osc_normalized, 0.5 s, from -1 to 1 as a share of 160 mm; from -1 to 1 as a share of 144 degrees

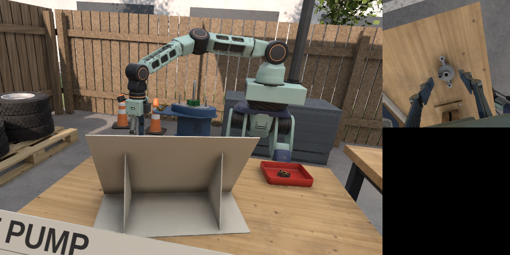R 389 -533 79, 0 0 -100, -100 0 0, 77. Base. Camera 1276 -177 479, -93 -14 -33, -17 98 7

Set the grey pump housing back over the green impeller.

[0.004, 0.004, -0.261, 0.000, 0.000, 0.000, -0.11, 0.000, 0.000, 0.000]
